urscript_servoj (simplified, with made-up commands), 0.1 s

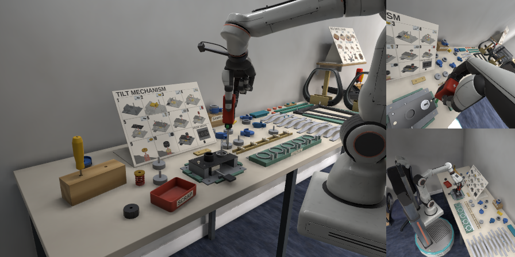R joints -9 -10 115 -64 88 70, 498 -63 245, 2 1 -100, 24 -97 -1, 35, tips 23 36 176, 34 93 179, 9 93 178, -14 60 79, -31 59 72. Torso joints 428. Base. Camera 121 881 476, 47 -83 -31, -87 -50 1
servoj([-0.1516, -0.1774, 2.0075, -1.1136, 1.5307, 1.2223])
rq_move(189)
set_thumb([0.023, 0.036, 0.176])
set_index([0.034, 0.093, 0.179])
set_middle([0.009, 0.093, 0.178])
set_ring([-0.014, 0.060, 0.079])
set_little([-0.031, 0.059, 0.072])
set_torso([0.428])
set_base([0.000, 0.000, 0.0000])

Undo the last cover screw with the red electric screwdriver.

servoj([-0.1517, -0.1729, 2.0075, -1.1154, 1.5318, 1.2276])
rq_move(217)
set_thumb([0.027, 0.075, 0.163])
set_index([0.031, 0.072, 0.172])
set_middle([0.008, 0.075, 0.170])
set_ring([-0.014, 0.061, 0.079])
set_little([-0.030, 0.059, 0.073])
